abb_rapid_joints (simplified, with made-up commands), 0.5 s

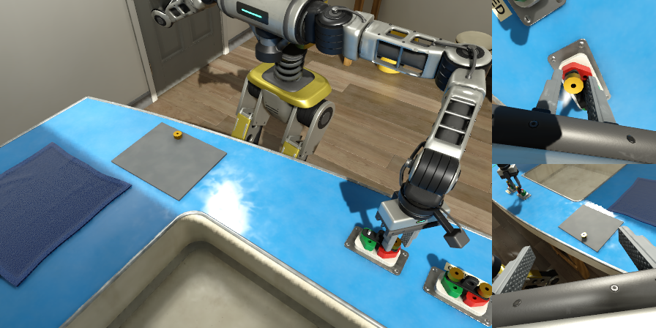R joints 7 57 58 138 -51 92 -4, 250 -246 323, 46 77 -44, 86 -50 2, 110. L joints 78 97 -84 85 -88 84 46, 309 599 58, 0 0 -100, 85 -53 0, 30. Torso joints 397. Base. Camera 784 671 688, -48 -51 -72, -71 70 -3
T_ROB_R: MoveAbsJ [7.0,57.4,58.3,138.3,-51.1,92.3,-3.5], v10, fine, tool0;
T_ROB_R: g_MoveTo 110.0;
T_ROB_L: MoveAbsJ [77.9,97.3,-84.0,85.1,-87.7,84.2,45.7], v10, fine, tool0;
T_ROB_L: g_MoveTo 30.5;
Set_torso [396.6];
Set_base [0.0,0.0,0.0];

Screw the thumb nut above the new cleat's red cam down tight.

T_ROB_R: MoveAbsJ [7.9,56.8,57.8,138.4,-51.4,92.9,-3.2], v10, fine, tool0;
T_ROB_L: MoveAbsJ [82.2,98.0,-87.8,85.7,-88.3,84.4,97.5], v40, fine, tool0;
T_ROB_L: g_MoveTo 27.8;
Set_torso [397.8];
Set_base [-0.1,0.0,0.0];
